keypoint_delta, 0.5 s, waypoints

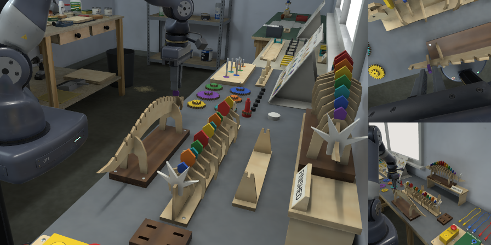R -12 335 999, 0 100 0, -35 0 -94, 15. Base. Camera 491, 2 42 91, 100 -4 0

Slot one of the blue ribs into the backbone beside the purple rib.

R549470485 B500500500
